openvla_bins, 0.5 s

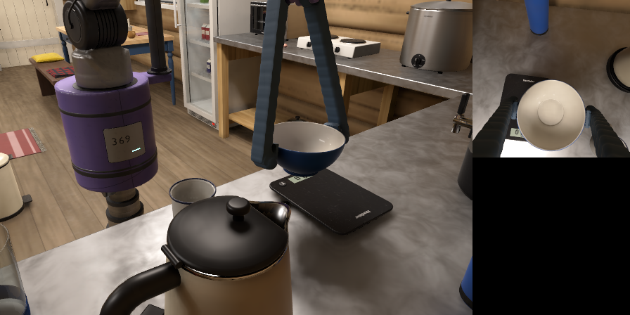R 126 -20 660, 11 95 29, -82 25 -51, 160. Camera 436, 0 -89 -45

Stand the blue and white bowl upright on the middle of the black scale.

186 152 167 129 97 114 201
